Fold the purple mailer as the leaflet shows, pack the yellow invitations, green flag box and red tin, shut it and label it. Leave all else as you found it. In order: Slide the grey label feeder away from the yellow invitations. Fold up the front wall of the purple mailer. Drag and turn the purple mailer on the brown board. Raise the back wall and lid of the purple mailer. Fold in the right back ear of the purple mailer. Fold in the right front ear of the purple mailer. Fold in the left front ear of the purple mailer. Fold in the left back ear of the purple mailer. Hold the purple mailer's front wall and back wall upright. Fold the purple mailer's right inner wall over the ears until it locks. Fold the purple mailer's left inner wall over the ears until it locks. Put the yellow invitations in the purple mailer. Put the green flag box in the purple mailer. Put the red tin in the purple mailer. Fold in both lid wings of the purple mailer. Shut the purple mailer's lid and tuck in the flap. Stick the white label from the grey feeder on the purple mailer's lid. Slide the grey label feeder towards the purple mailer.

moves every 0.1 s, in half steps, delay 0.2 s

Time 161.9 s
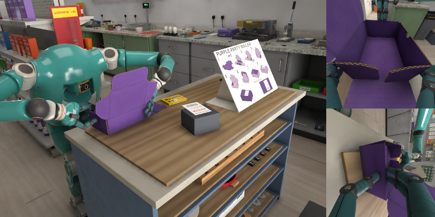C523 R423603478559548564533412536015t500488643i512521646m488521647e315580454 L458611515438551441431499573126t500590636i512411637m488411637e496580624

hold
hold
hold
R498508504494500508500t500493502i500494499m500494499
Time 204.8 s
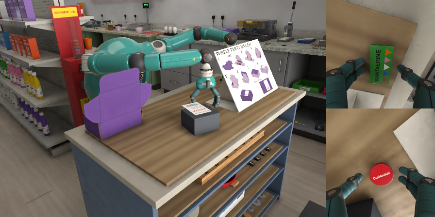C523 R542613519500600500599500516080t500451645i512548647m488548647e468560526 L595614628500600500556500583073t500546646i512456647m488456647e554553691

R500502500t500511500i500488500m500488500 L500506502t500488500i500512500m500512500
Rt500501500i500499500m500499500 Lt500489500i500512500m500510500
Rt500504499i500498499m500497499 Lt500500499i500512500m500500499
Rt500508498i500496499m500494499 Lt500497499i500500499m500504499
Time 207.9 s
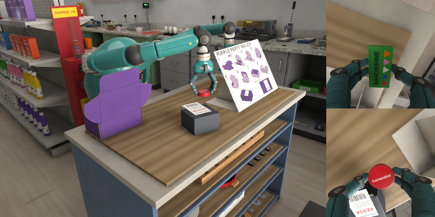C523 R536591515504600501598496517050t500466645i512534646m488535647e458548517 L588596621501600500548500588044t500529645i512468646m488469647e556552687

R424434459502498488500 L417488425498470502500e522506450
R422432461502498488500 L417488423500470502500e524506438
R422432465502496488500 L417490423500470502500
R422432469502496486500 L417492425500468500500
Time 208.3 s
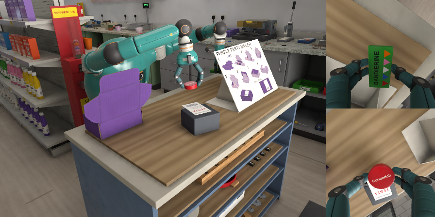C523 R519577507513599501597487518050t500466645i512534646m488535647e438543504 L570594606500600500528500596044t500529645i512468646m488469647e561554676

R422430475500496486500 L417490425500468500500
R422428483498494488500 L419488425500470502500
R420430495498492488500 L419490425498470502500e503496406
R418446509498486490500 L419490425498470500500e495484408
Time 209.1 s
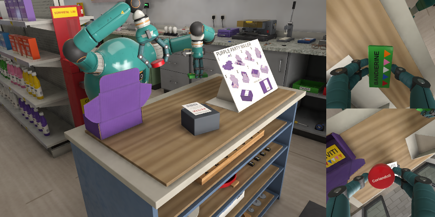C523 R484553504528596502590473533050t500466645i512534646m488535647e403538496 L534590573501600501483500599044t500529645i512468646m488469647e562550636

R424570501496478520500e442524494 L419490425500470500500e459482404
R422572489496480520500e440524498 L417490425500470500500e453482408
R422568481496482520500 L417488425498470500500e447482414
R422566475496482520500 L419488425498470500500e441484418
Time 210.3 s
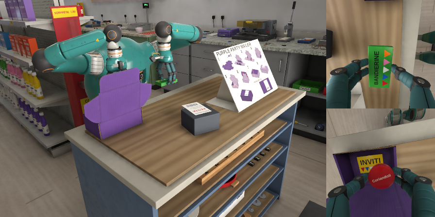C523 R448582500500600500579500561050t500466645i512534646m488535647e376546497 L496585539500600500439500579044t500529645i512468646m488469647e538542598

B498493501
B496489502
B495486502
R498500500 B494482502
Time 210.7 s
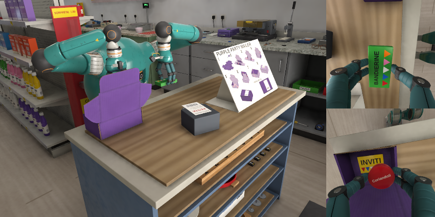C523 R446582499500600500579500561050t500466645i512534646m488535647e374546496 L495585538500600500439500579044t500529645i512468646m488469647e536543597

B493479503
B491475504
B490472504
B490470504
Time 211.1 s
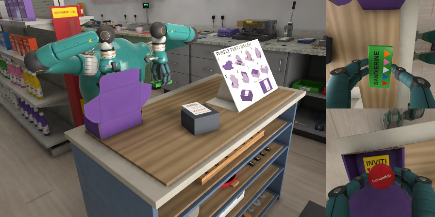C523 R439582495500600500579500562050t500466645i512534646m488535647e367546491 L488585535500600500439500579044t500529645i512468646m488469647e528543594

B489468504
B488466505
B488465505
B488463505
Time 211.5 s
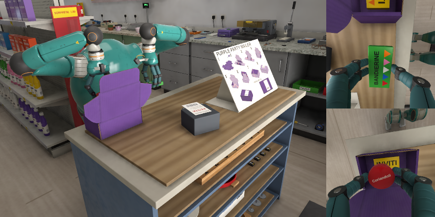C523 R430582490500600500578500563050t500466645i512534646m488535647e358546486 L478585530500600500438500578044t500529645i512468646m488469647e518543590

B487462505
B487462506
B487462506
B487462505
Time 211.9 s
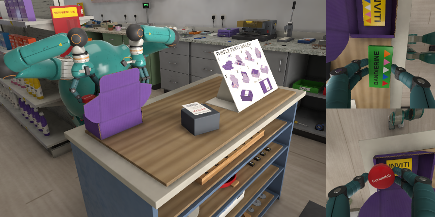C523 R415582482500600500577500564050t500466645i512534646m488535647e342546476 L462585522500600500436500577044t500529645i512468646m488469647e500543583

B487462505
B487463505
B488465505
B489467505
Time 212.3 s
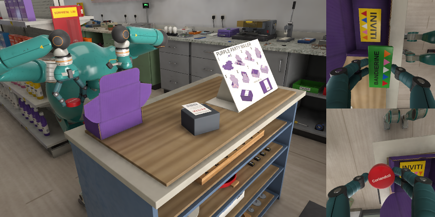C523 R401582474500600500576500565050t500466645i512534646m488535647e329546467 L448585515500600500435500576044t500529645i512468646m488469647e485543577

B490469504
B490472504
B491474504
B492477503
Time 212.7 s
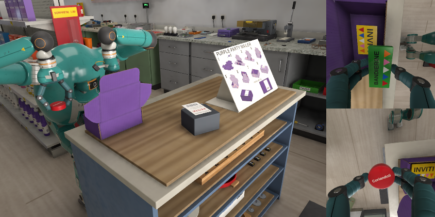C523 R390582467500600500575500566050t500466645i512534646m488535647e318546459 L436585509500600500434500575044t500529645i512468646m488469647e473543571

B493480502
B494484502
B496487502
B497491502
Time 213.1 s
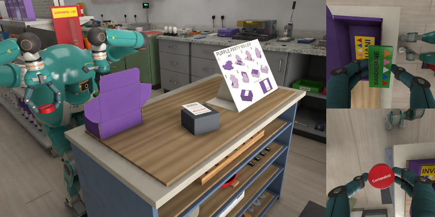C523 R383582463500600500574500567050t500466645i512534646m488535647e312546455 L429585505500600500434500575044t500529645i512468646m488469647e466543568

B498495501
hold
hold
hold
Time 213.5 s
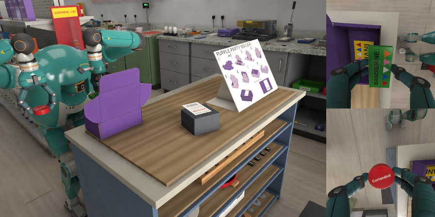C523 R379582461500600500574500567050t500466645i512534646m488535647e309546453 L425585503500600500433500574044t500529645i512468646m488469647e462543566

hold
hold
R526500474 L526514476
R552500450 L554530450
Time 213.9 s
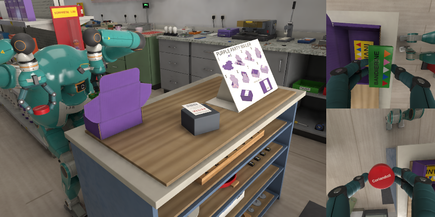C523 R380582461500600500574500567050t500466645i512534646m488535647e309546453 L425585504500600500433500574044t500529645i512468646m488469647e462543566

R564502438 L566540438
R560502442 L560536444
R534500466 L536520468
R510498490
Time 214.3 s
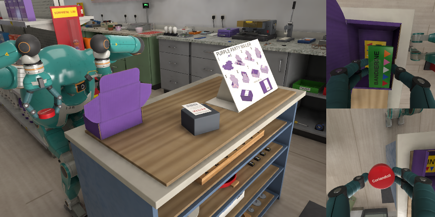C523 R392582449500600501574500567050t500466645i512534646m488535647e321548450 L437592492499600501433499574044t500529645i512468646m488469647e460548561

hold
Rm500489497
hold
hold
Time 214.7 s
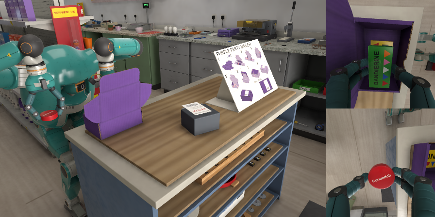C523 R393582448500600500574500567050t500466645i512534646m488535647e322549450 L439593491500600500433500574044t500529645i512468646m488469647e459549561

L496506502
R500500500 L494516504
L494526504
L494532504
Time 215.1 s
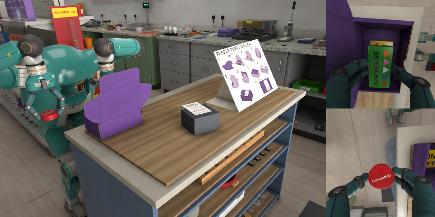C523 R393582448500600500574500567050t500466645i512534646m488535646e322549450 L438594491500600500433500574044t500529645i512468646m488469647e460550561

L496546502500502498500e508518504
L500556500e508524502
L500554500e508522504
L500548500t500492498i500504499m500510498
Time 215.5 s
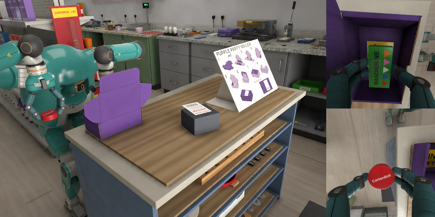C523 R393582448500600500574500567050t500466645i512534646m488535646e322548450 L437604491501600500434500575044t500529645i512468646m488469647e462554561

L500530500t500497500i500502500m500503500
L498518500t500501500i500499500m500499500
L500508500t500502500i500498500m500498500
Lt500503500i500496500m500497500
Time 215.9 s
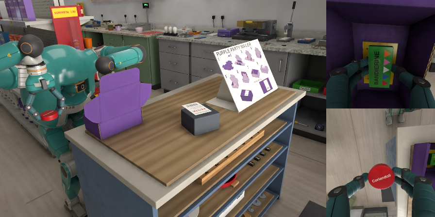C523 R393582448500600500574500567050t500466645i512534646m488535646e322549450 L437611491500600500434500575045t500530646i512468647m488468647e462557561

L500500500t500504500i500495500m500496500
Lt500509500i500493500m500493500
Lt500507500i500497500m500495500
hold
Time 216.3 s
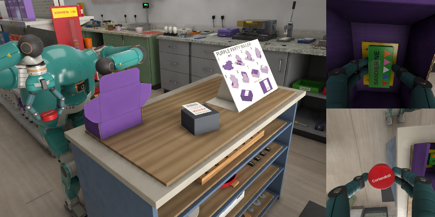C523 R393582448500600500574500567050t500466645i512534646m488535646e322549450 L437612491500600500434500575055t500535646i512462647m488464647e462558561

hold
hold
R534508534 L500468500
R570514568e568498500 L500434502
R587516583e584498503 L502414506
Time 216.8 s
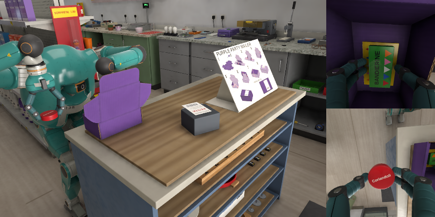C523 R393582448500600500574500567050t500466645i512534646m488535646e322549450 L437612491500600500434500575062t500540646i512461647m488461647e462558561

R585518583e588498509 L504410516498500500500
R583518581 L506416540494500500500
R581518579 L510428568492502498500
R583518581 L517438588490502496500
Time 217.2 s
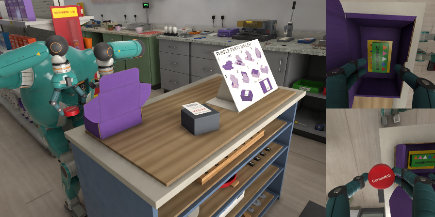C523 R412586466500600500574501567050t500466645i512534646m488535646e344549452 L438593494500600499434501575062t500540646i512461647m488461647e463547566

R583518581 L517444596488502496500
R583516579e590500541 L519446598488504496500e541470600
R577516575e582498545 L521448598488506496500
R548510548 L523448600488506494500
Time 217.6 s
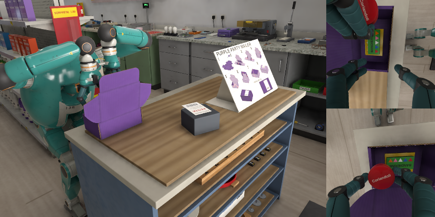C523 R430590483499600500574501567050t500466645i512534646m488535646e365550459 L441579513503599490435510576062t500540646i512461647m488461647e474541585

L525450600488508494500
L525452598488510494500
L529456600488510492500
L537462600488512490500
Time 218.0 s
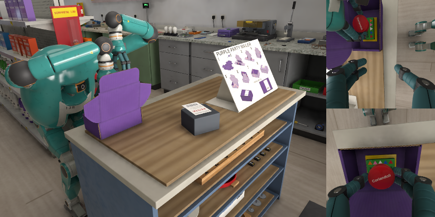C523 R438592491500600500574501567050t500466645i512534646m488535646e372550463 L447568534507598479440521577062t500540646i512461647m488461647e479538610

L543468600486516488500
L551478596486524484500e475514644
L561492590486530478500
L569514574490538474500
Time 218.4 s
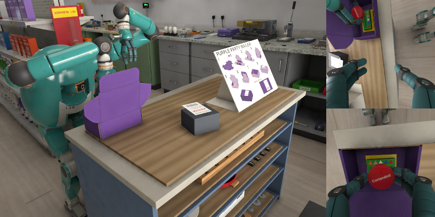C523 R438592491500600500574500567050t500466645i512534646m488535646e371550463 L455561556512594467451534580062t500540646i512461647m488461647e477540639

L574538553494544472500
R500500500 L574558523502550472500
L566572500510552474500
L550570484520552482500
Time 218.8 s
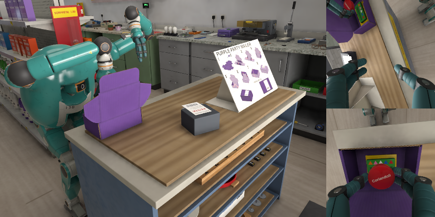C523 R438592491500600500574500567050t500466645i512534646m488535646e371550463 L470565569518588456484547587062t500540646i512461647m488461647e465544664

L532558484530550488500
L508532498538546496500
L490508514542536504500
L490496514528520504500
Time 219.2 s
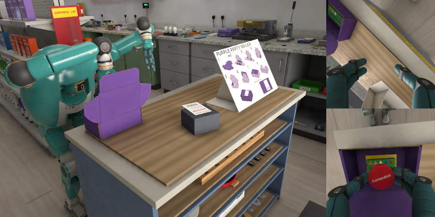C523 R438592491500600500574500567050t500466645i512534646m488535646e371550463 L479579567512593466524531592062t500540646i512461647m488461647e471547657

hold
hold
L500500500500500500500
hold
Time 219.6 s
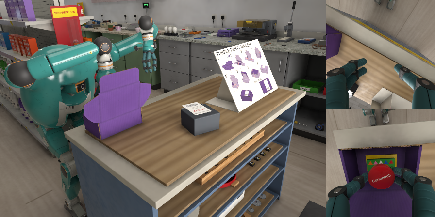C523 R438592491500600500574500567050t500466645i512534646m488535646e371550463 L478579570507598480536516592062t500540646i512461647m488461647e474548651

hold
R502508498
R504518498500498500500
R504530498
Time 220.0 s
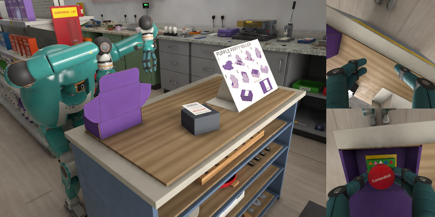C523 R438592491500600500574500567050t500466645i512534646m488535646e371550463 L478579570507598480536516592062t500540646i512461647m488461647e474548651

R504538498
R502546500
R500550500t500509498i500495499m500492499
R500542500t500503500i500498500m500497500
